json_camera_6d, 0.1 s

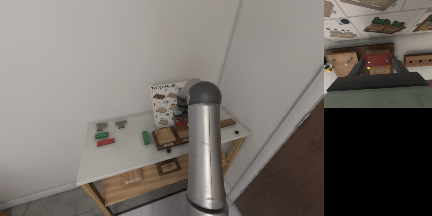R 128 97 881, 0 80 60, 95 -18 24, 79. Base. Camera 677, 0 -81 -59
{"arm": {"position": [0.128, 0.097, 0.881], "rotation": [-0.299, -0.569, 0.766, 0.954, -0.178, 0.241], "gripper": 0.079}, "base": [0.000, 0.000, 0.000]}

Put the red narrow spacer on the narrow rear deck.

{"arm": {"position": [0.128, 0.102, 0.885], "rotation": [-0.299, -0.569, 0.766, 0.954, -0.177, 0.241], "gripper": 0.068}, "base": [0.000, 0.000, 0.000]}
